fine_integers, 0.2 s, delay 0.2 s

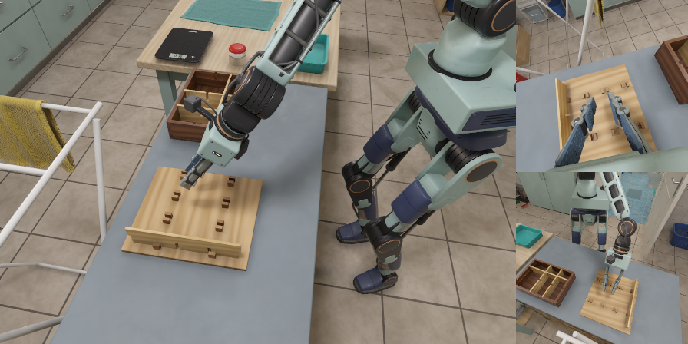R 707 155 121, 49 -18 -86, -33 -94 1, 30. Base. Camera 663 674 720, -13 -64 -76, -98 17 2
70734,15530,12064,28954,-4864,8064,3000,0,0,0

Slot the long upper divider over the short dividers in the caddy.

72202,25829,11919,28872,-4857,8363,3000,1,1,2
